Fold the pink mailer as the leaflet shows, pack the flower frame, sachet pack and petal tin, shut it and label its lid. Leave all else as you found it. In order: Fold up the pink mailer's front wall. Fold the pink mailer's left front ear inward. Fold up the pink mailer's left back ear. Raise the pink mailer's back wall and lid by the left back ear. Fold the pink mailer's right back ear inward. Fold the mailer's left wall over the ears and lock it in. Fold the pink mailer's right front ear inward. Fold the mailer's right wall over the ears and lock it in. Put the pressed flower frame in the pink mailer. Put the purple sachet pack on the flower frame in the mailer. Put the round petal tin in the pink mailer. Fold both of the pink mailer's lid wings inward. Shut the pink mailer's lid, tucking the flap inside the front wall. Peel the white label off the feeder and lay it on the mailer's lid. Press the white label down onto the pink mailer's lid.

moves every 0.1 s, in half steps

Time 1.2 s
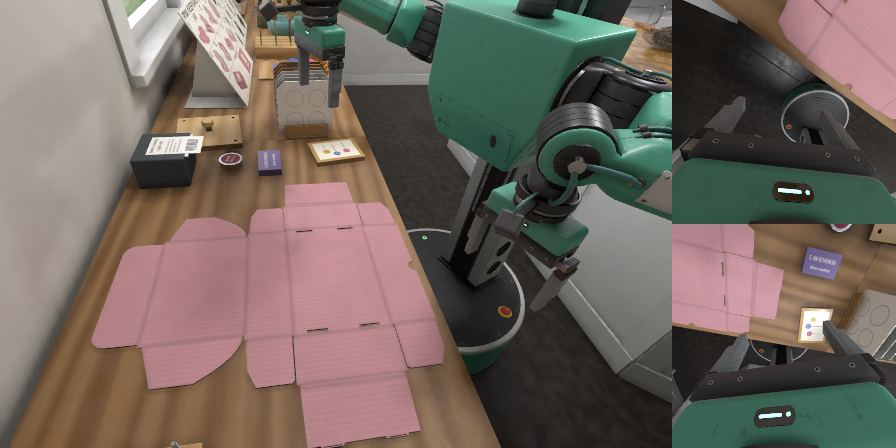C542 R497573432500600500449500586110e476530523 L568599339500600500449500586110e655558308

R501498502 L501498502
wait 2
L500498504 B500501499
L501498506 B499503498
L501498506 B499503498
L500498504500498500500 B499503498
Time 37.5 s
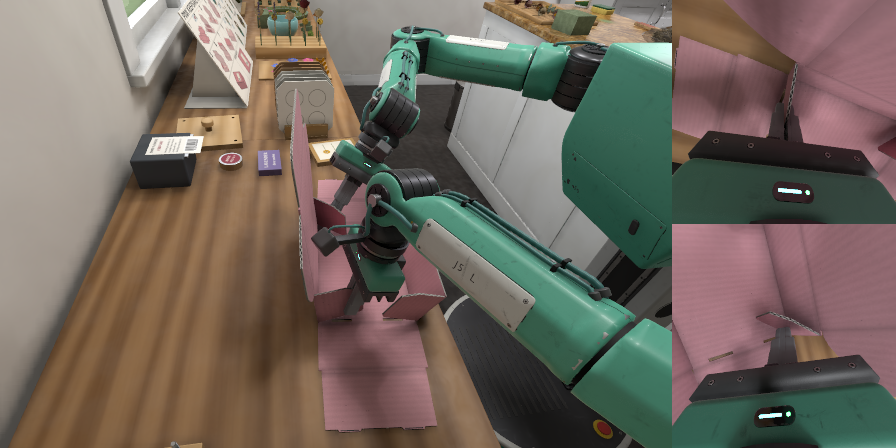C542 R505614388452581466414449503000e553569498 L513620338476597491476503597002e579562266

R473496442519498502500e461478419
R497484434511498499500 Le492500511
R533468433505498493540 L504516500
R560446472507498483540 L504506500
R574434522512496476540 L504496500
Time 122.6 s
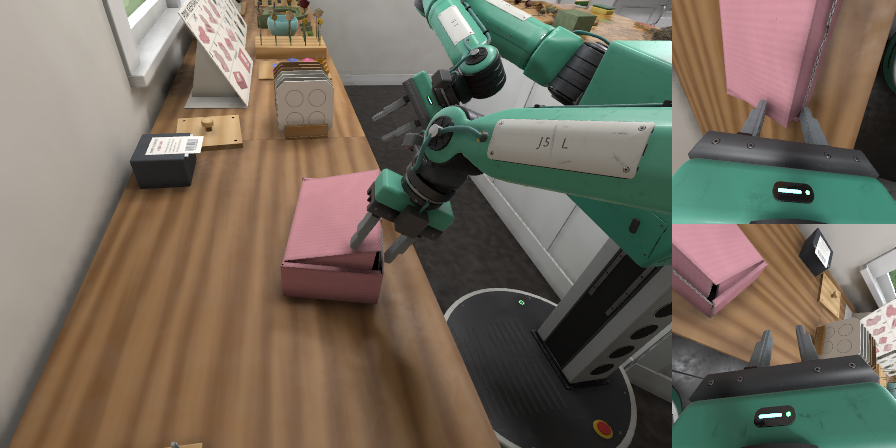C542 R529588428420559507453430554035e570539516 L521600352459591503591541493050e588516276

hold
hold
R453504504506492504495e507504510 L507504501500500487506
R402508510513482504500e511512517 L512510501498500474510e483510515
R381512514516480505500e509514513 L510516502498500474500
R380512517516480505500e504514507 L512518501498500479500
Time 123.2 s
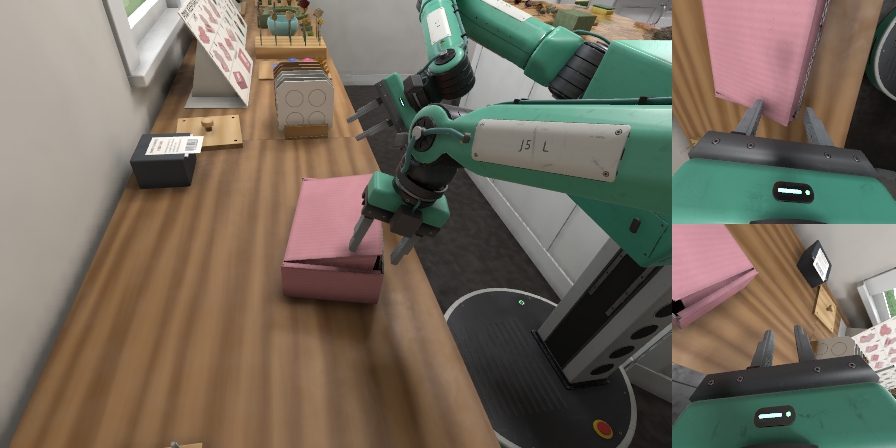C542 R512590430418557503450425544030e572541518 L522602352472596502596528492060e585517277

R381510514516480505500e496514502 L511522499499500485500
R383508513517480507500e490508494 L507522501499500489500
R386510514517480507500e486504487 L504522500500500491500
R384510515516478505500e481506481 L504524498
R383510513516478505500e476506474 L504514498
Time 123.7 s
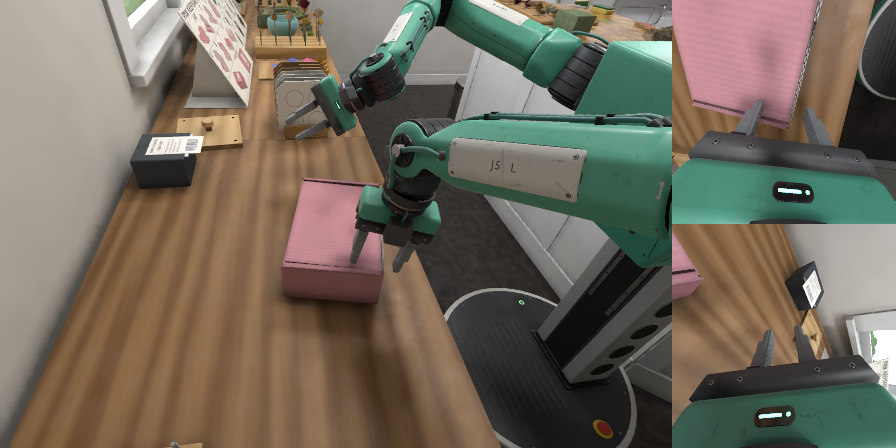C542 R479593434416554496447418521030e569543516 L523608352482598502598518492060e582521279

R381510514516480505500e469506466 L504508498499500498500
R383512513516480505500e466504461
R381510514517480507500e462502452
R381510514515480508500e460500444
R389510512514482506500e460502440
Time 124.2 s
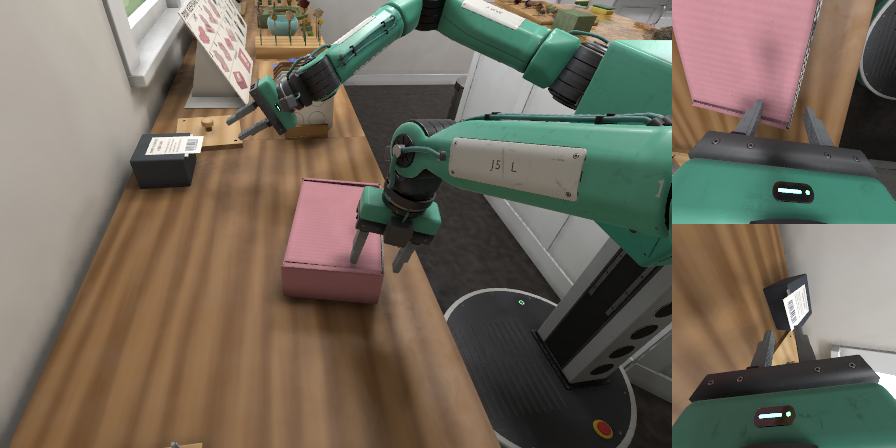C542 R450596438415551489449414500030e560543505 L523608352481598501598519492061e582521279

R432502508509488504500e472504458
Re490504485
hold
hold
hold
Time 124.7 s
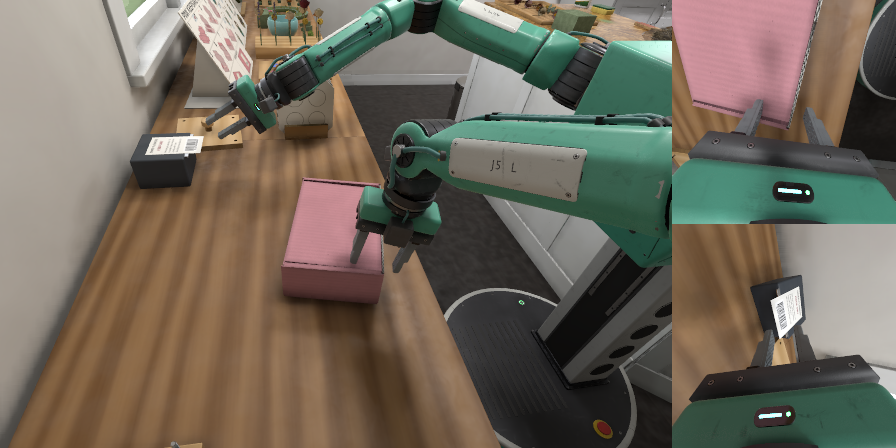C542 R438597440414550486451413492030e557543501 L523608352481598501598519492060e582521279

hold
R498508496499500512494 L502464499
R499518494497500524500 L498424496499500498460e515474499
R501522497496500531500 L474422493502500508460e515472499
R499518498494500532500 L451448487502500517460
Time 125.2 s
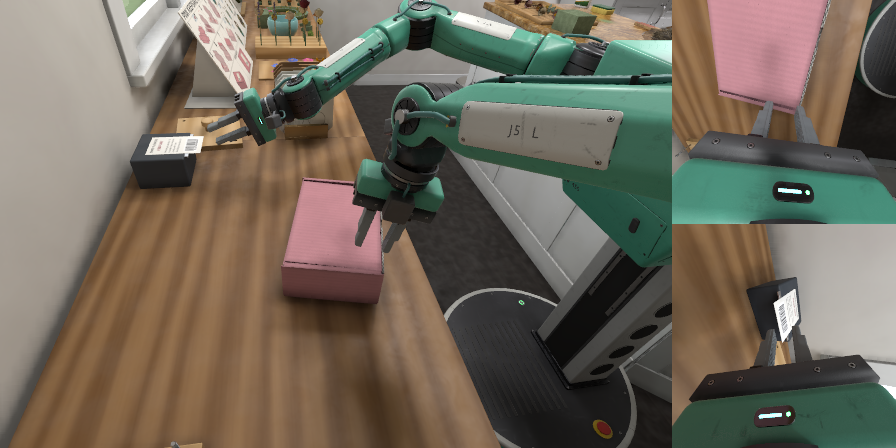C542 R438601439407534485467406494024e558554504 L519596351478598502597522492022e585516278

R488520495494500532500 L435476479501500520467
R478522491495500530500 L431492475500500518500
R466516491497500520500 L431500475502500517500e488516504
R460506492 L436500477502500517500
R474496493 L462498483
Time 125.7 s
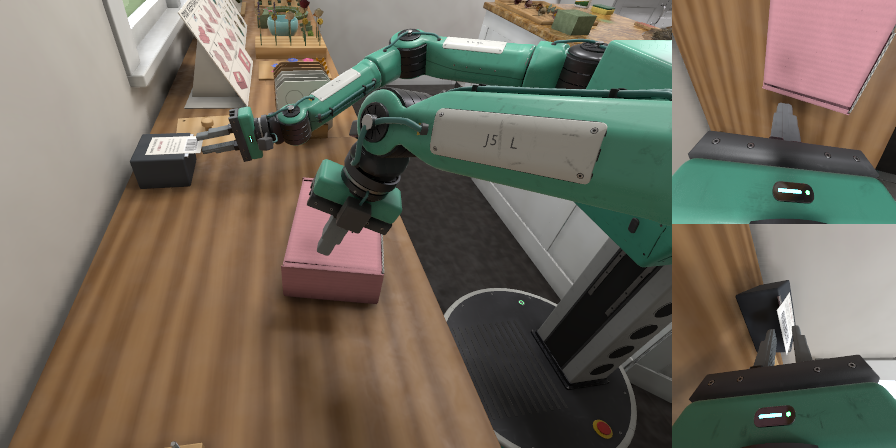C542 R430606438403517484483402497024e555571501 L502594346464593503593536493000e584519278

L490498494500500504500
hold
R503498501500500500476 L503498501
hold
hold
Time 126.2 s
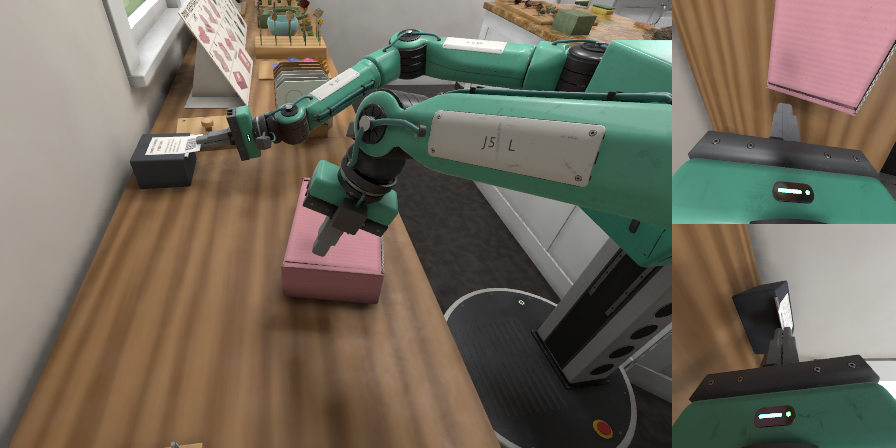C542 R429605437403517484483401498000e555571500 L500594345463593503592538493000e583519278

hold
R504502500
R513492500
R526478502
R533446503
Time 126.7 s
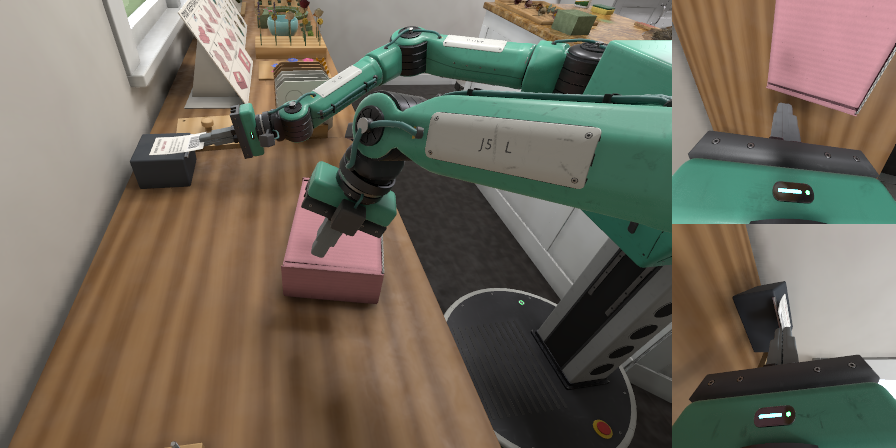C542 R431604437403517484483401497000e556570502 L500594345463593503592537493000e583519278

R527424504e507448519
R515448499e502460504
Re499490498 L501500497
hold
hold
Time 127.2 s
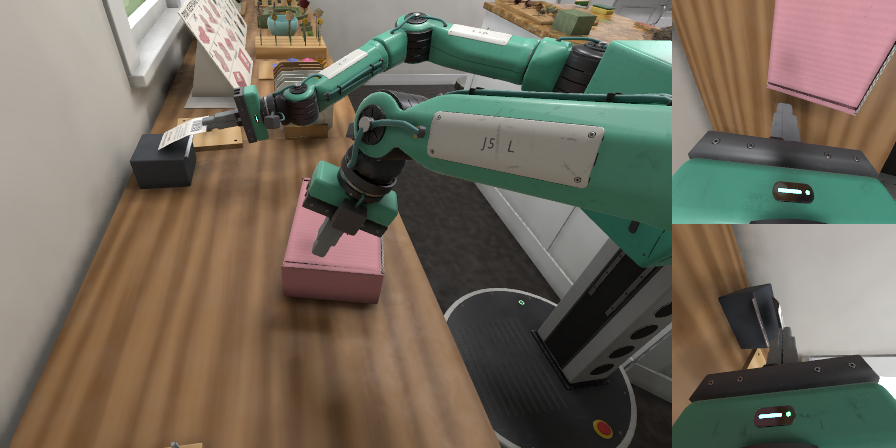C542 R434594438403517484483402497000e558563505 L500594345463593503592537493000e584519278

R503496501
hold
hold
hold
hold
L503498496
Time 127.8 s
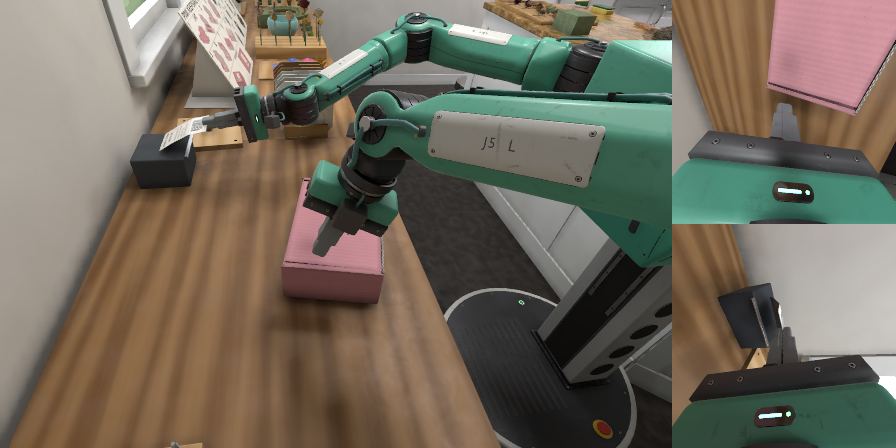C542 R434594438403517484483402497000e558563505 L500594345463593503592538493000e584519278

hold
hold
hold
R539488475500504500500
R574480451500506500500
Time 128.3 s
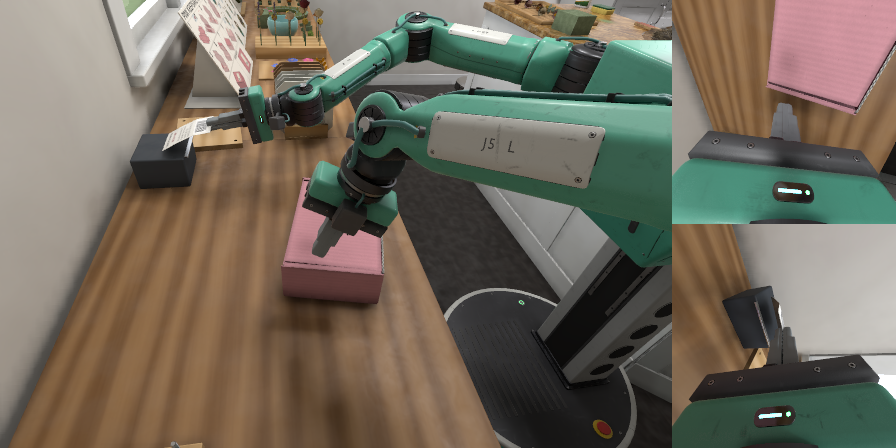C542 R439592435403517486483402498000e558562506 L500594345463593503592537493000e584519278

R589476441500508500500
R587478442500508500500e497484495
R584478441500508500500
R586478440500508500500
R587478442500508500500
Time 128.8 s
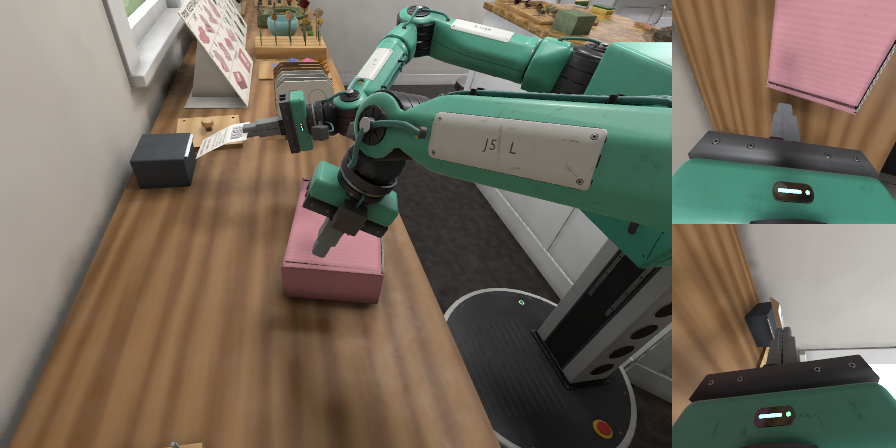C542 R462587419402517493483402499000e558559505 L500594345463593503592538493000e584520278

R587478442501506502500
R586478440501506502500e478486462
R587478442500508500500
R587478442500508500500
R587478442500508500500
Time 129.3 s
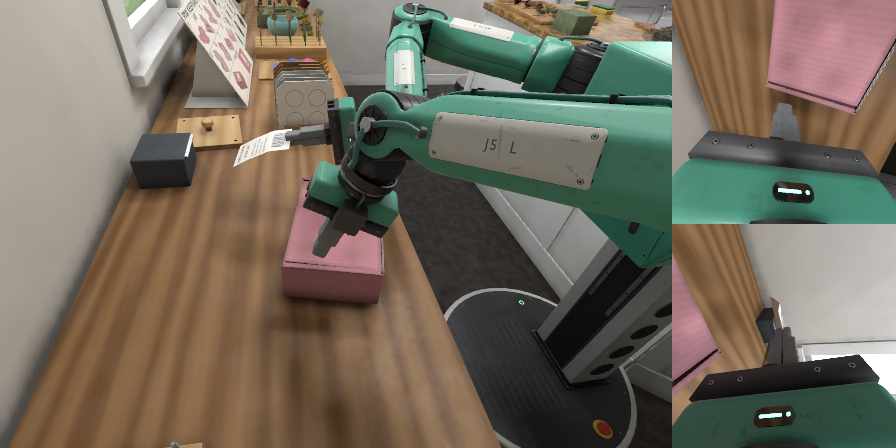C542 R483582405401517499483401500000e553556496 L501594345463593503592538493000e584520278

R587478442500508500500
R587480442502508499500e471486425
R587482442500508500500
R589486441500508500500
R587500442500506500500
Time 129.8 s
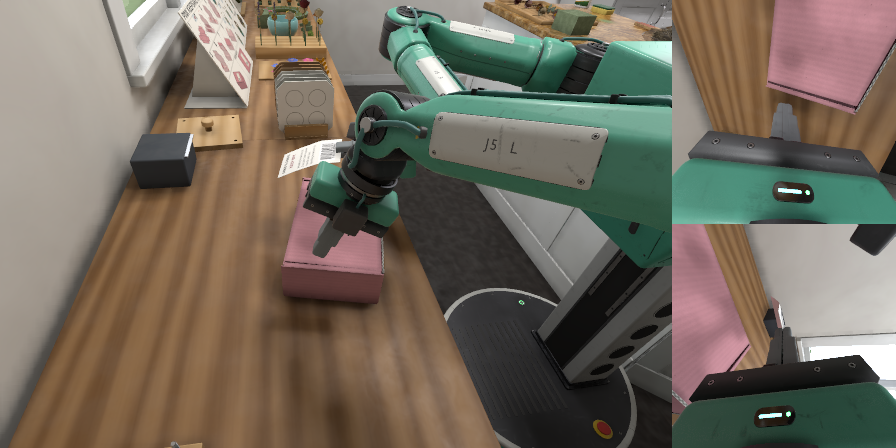C542 R508578388402518506482402501000e545554477 L501594345463593503592538493000e584520278

R580514445500504500500 L501498506
R555548463e487530435 L495500539
R526574485500502500500e492542462 L491502574e466498560
R511572499e497544481 L489504591e461498572
R511558503e499536489 L487502592e461502574
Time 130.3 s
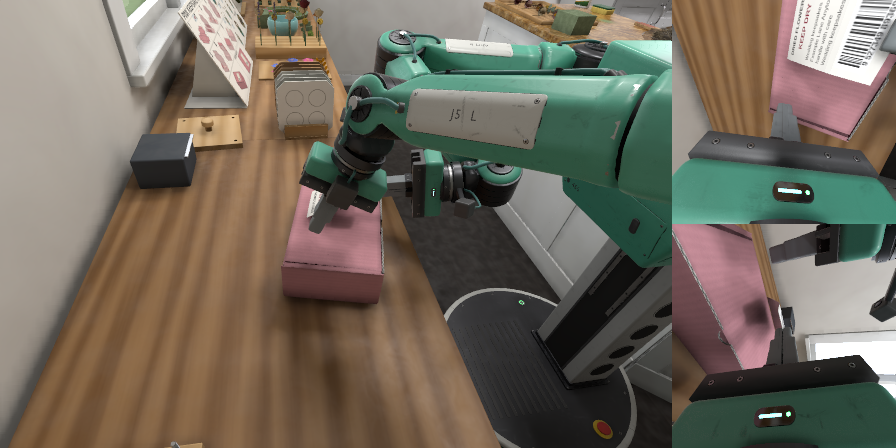C542 R518593381402518508482402502000e542562462 L498595360463593503593537493000e578519288

R513550500e500532491 L489502589e464510575
R513544498 L491502588e469512575
R508526498 L494520584e469520572
R503508501 L497534573e472526564
L501534545
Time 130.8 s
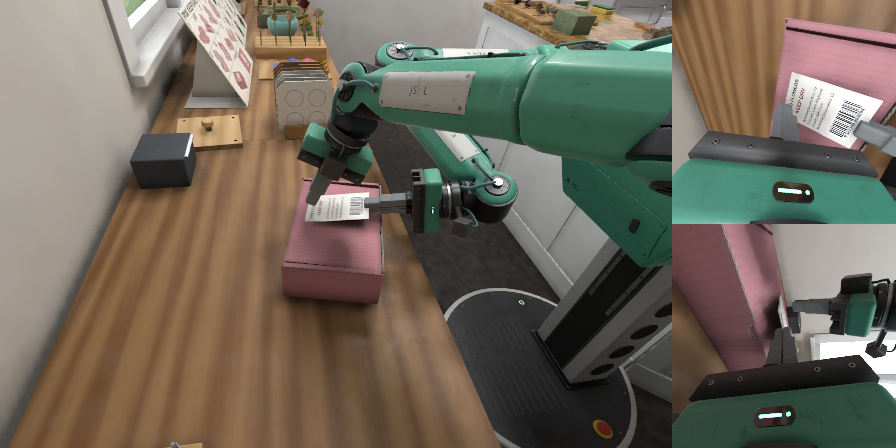C542 R520601381402518508483402502000e541568460 L496601382463593503593537493000e570522308

L503530514
L504526498
L503526496
L502516499
hold
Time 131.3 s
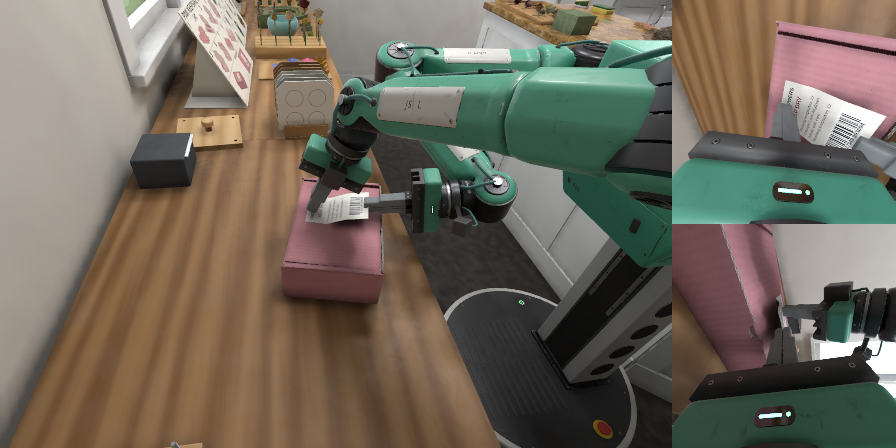C542 R520601381402518508482402502000e541568460 L496605383462593503592538493000e569525309

hold
R504492498501500502510
R505486497500500500509e498474492 L502512499
R520484499e499402462
R530484507e505366448
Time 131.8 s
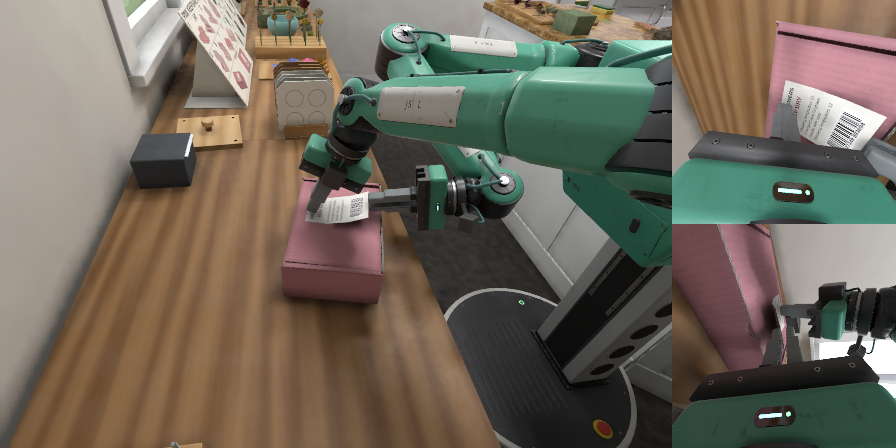C542 R523599381402517507483402502008e541559457 L496605383462593503592538493000e569525309

R534482509e512390453
R534486514e516416460
R529482539e520424490
R522476570500502500540e515444542
R509476588497502490540e515466596 L502494499
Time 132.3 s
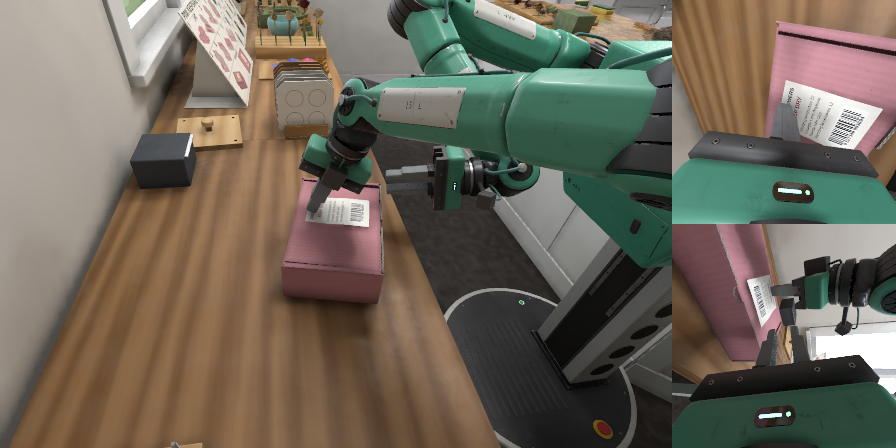C542 R530594392402518508482402502031e545535453 L496605383462592503592538493000e569526309

R496476592491504478540e525470636 L504472500
R489476591488506472500e538476649 L533470499
R489476589488506472500e552482653 L570488496
R488476587486504473500e567490652 L560514494
R486478586486504473500e578500651 L525534496
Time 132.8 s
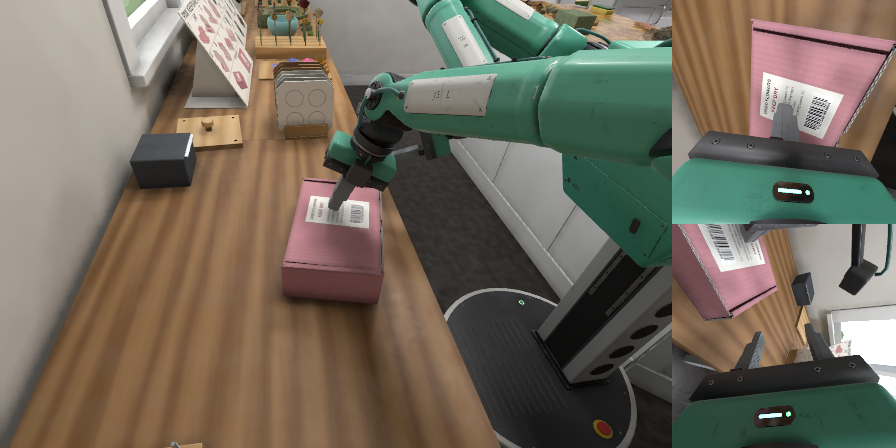C542 R527588414409541508461409513060e557528492 L506603382462593503592538493000e572520306

R485480589488504472500e587510639 L502532499
R486480586488506472500e591516624 L500512500
R491486556491504482500 L502494499
R497494520 L504472498e507488501
L531470495e516474492
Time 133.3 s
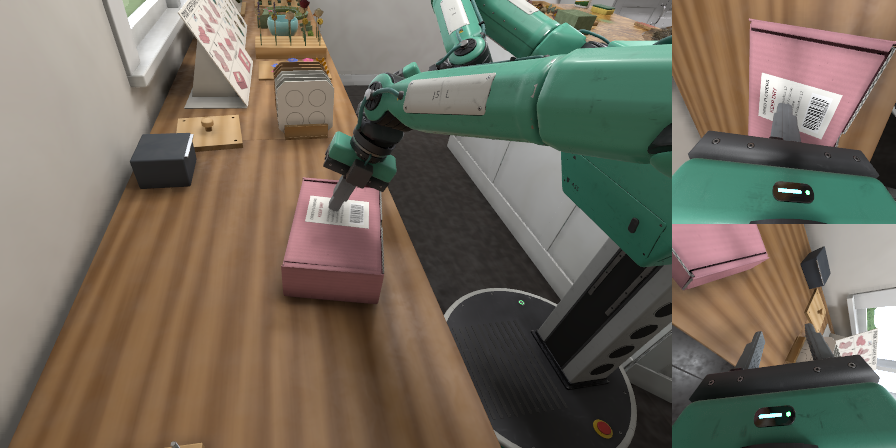C542 R524585432418558506445420522060e576531518 L507602382462593503592538493000e572520306

L568486492e519470481
R504496498 L560514494
L526536498
L504532500
L500512500
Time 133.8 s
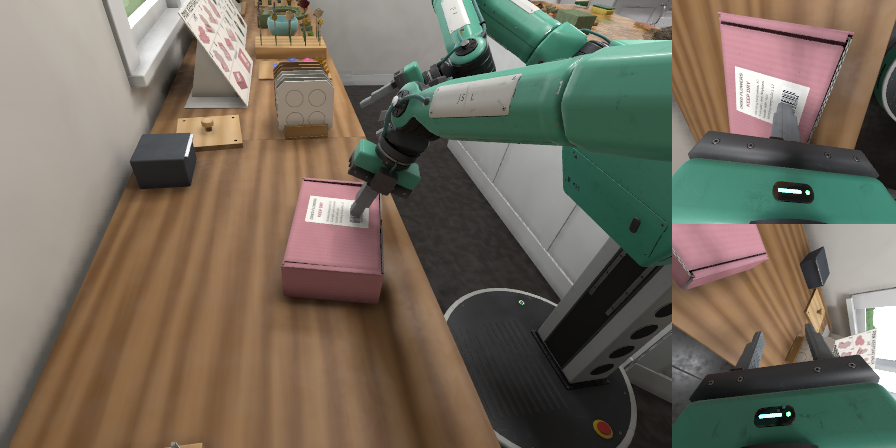C542 R524585432418557506445419522060e576531518 L516606381462592503592538493000e574517303

hold
hold
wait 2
L501462497
L500418491502500499540e523470484
L502410456509500495540e535474441
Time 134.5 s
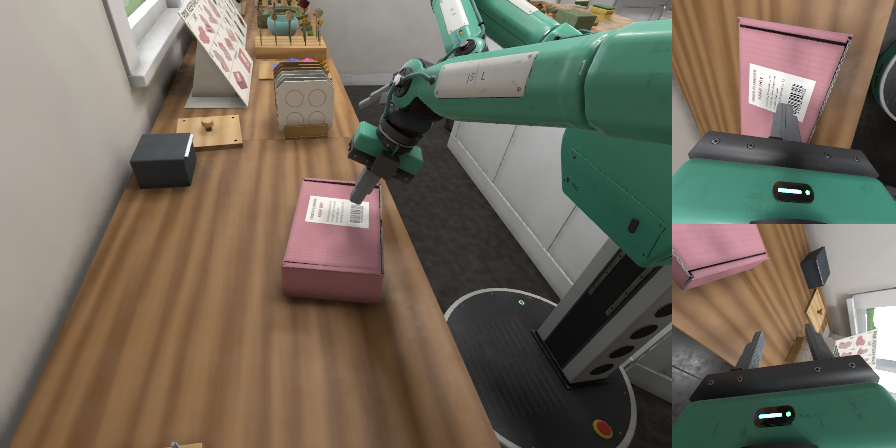C542 R524585432418557506445419522060e576531518 L516595380463593504593537493010e576514301

L505430419516502492540e540498398
L503444397520502492540e545514382
L502448395520500492540
L504446399518500491529
L503446402518502491500e551530411
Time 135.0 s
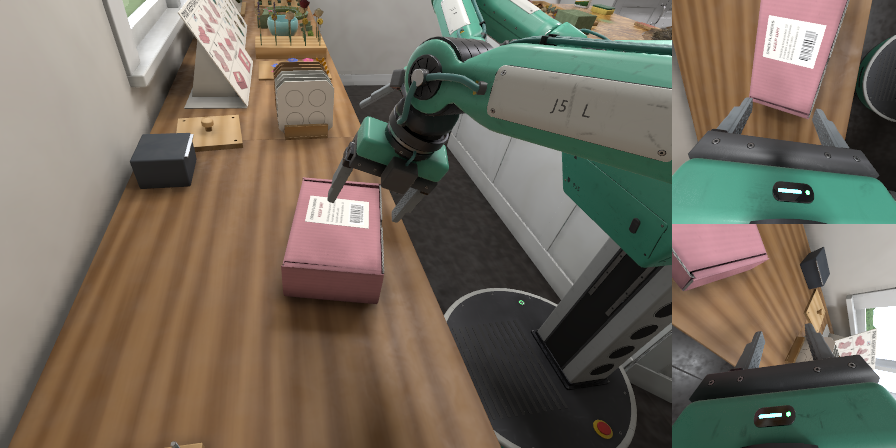C542 R524585432418557506445419522060e576531518 L516580353471593521595530498090e590516272

L502446400520502492500e553530419
L504446399520502492500e550532427
L503444397518500491500e545532439
L503450406516500492500e539528453
L503468445511502495500
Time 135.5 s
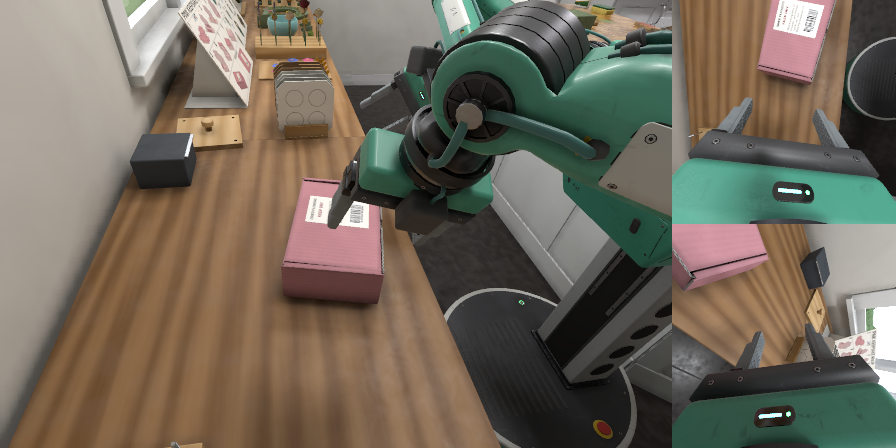C542 R524585432418557507445419522060e576531518 L517566326478590537597523501090e604524253

L502488483
L501498502500500500500
hold
hold
hold
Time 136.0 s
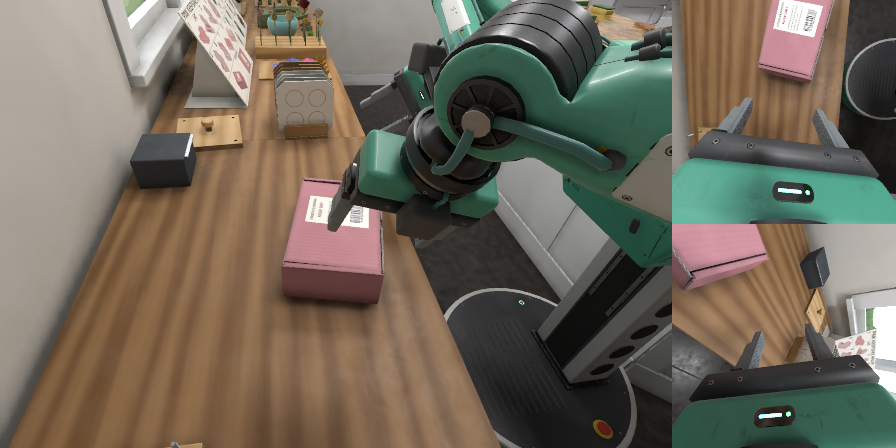C542 R524585432418557507445419522060e576531518 L517565326479590538597523501090e605525252

hold
hold
hold
hold
hold
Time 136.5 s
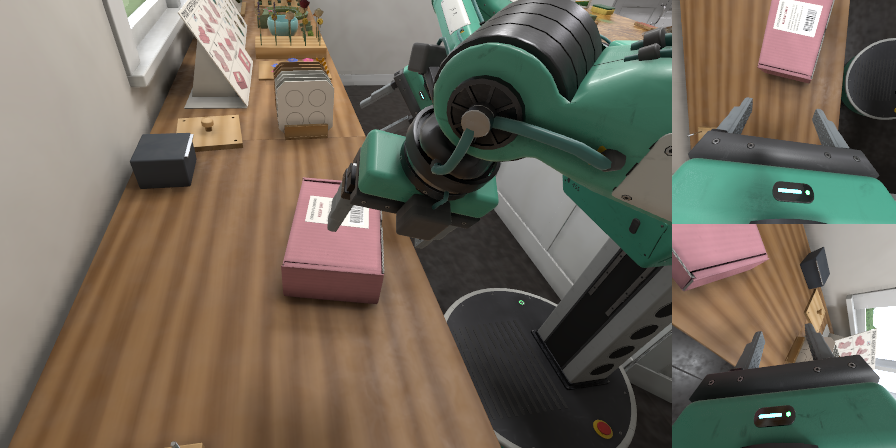C542 R524585432418557507445419522060e576531518 L517566326479590538597523501090e604525252

hold
hold
hold
hold
hold
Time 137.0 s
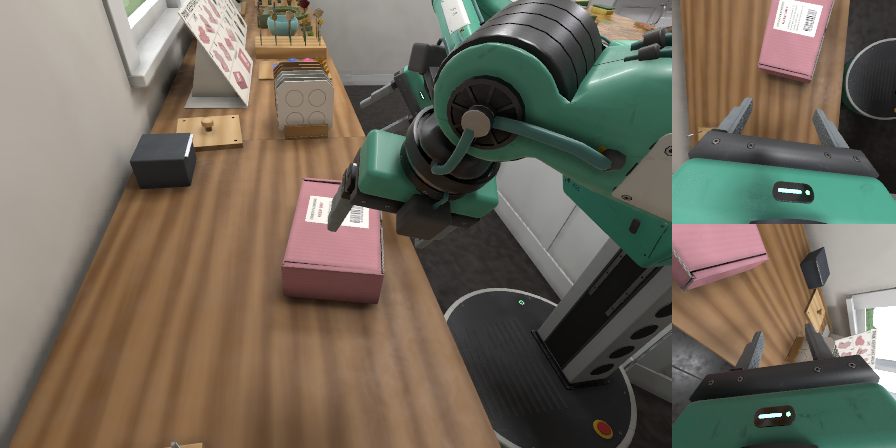C542 R524585432418557507445419522060e576531518 L517566326479590538597523501090e604525252

done
